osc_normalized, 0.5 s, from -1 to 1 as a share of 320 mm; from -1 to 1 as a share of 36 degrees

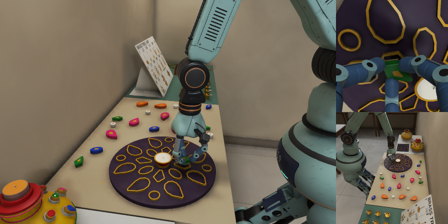R 350 59 806, 0 0 -100, 100 -4 0, 20, tips 0 -18 146, 16 9 146, -16 9 146. Base. Camera 350 611 1209, 10 -90 -43, -99 -12 3

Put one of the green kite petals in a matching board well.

[0.003, 0.000, -0.036, 0.000, 0.000, 0.040, 0.92, 0.000, 0.000, 0.000, 0.000, 0.000, 0.000, 0.000, 0.000, 0.000, 0.000, 0.000, 0.000]
